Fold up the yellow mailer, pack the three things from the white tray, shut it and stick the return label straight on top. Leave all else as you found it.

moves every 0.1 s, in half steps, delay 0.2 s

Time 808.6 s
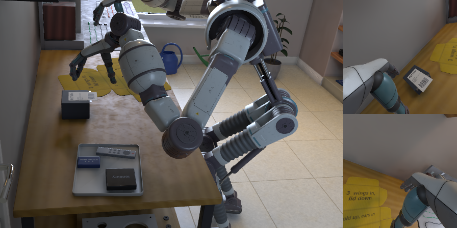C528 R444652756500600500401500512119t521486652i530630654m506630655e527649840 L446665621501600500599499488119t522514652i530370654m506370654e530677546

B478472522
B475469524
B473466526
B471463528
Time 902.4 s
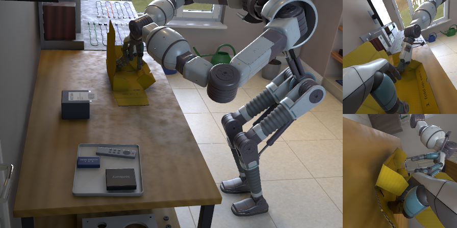C528 R455702753434571474519482404000t518548652i529563654m505566654e539637886 L476684713511598514559505420072t521488653i530396655m506395655e566657611

L503502469522476481500t500502500i500499500m500498500
L503502469520476480500t500505500i500496500m500495500
L503502469522476481500t500502500i500498500m500498500
L505502470523476479500t500505500i500495500m500495500
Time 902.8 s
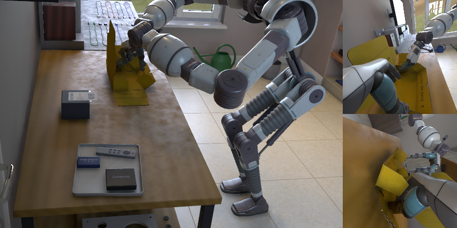C528 R455702753434571474519482404000t518548652i529563654m505566654e539637886 L477684707521592532573507432080t521492653i530392655m506392655e573661607

L506502468523476479500t500502500i500498500m500498500
L506502468522476481500t500505500i500495500m500495500
L505504470520476480500t500502500i500498500m500498500
L505504470521476478500t500505500i500495500m500495500e537506480
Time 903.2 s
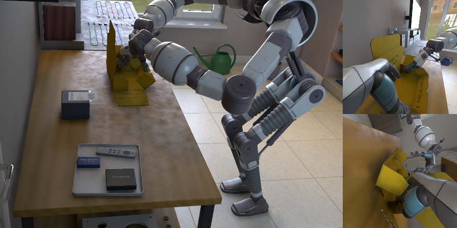C528 R455702753434571474519482404000t518548652i529563654m505566654e539637886 L479683702526582551585505447088t521496653i530388655m506387655e581664603

L504504472522476481500t500503500i500498500m500498500e539506480
L504506482523474485500t500506500i500495500m500495500e543512482
L503510497522472491500t501502500i500497500m500498500e546518485
L503512503522472493500t501505500i500495500m500495500
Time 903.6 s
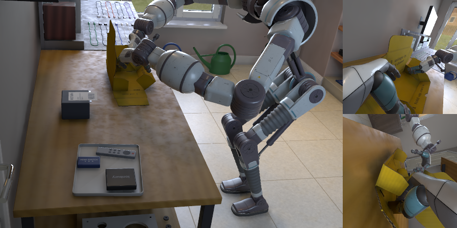C528 R455702753434571474519482404000t518548652i529563654m505566654e539637886 L480683697526569567593500463097t521501653i530384655m505383655e589666599

L505512504521470495500t500502500
L505514504521470495500t500503500i500497500m500496500
L505514504521470495500t500502500i500498500
L505514504522470493500
